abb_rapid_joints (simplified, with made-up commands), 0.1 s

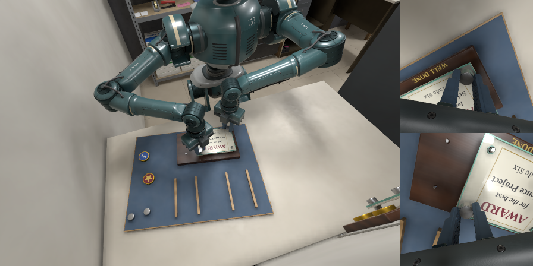R joints 73 60 -81 119 -100 89 -145, 389 -240 67, 0 0 -100, -40 92 0, 21. L joints 97 -4 -106 98 -86 73 -131, 326 -96 67, 0 0 -100, 79 62 0, 21. Torso joints 356. Base. Camera 757 -296 685, -58 10 -81, 28 96 -8
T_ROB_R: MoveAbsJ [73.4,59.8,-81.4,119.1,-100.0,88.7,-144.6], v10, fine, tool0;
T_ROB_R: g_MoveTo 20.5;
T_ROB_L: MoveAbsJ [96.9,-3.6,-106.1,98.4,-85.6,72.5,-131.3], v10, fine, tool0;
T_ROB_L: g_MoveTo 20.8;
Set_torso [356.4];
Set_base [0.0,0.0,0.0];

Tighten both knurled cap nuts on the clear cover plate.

T_ROB_R: MoveAbsJ [73.3,59.8,-81.4,119.1,-100.0,88.7,-143.6], v10, fine, tool0;
T_ROB_R: g_MoveTo 0.0;
T_ROB_L: MoveAbsJ [96.2,-3.2,-105.4,98.8,-86.3,73.2,-157.3], v30, fine, tool0;
T_ROB_L: g_MoveTo 0.0;
Set_base [-0.2,0.0,0.0];
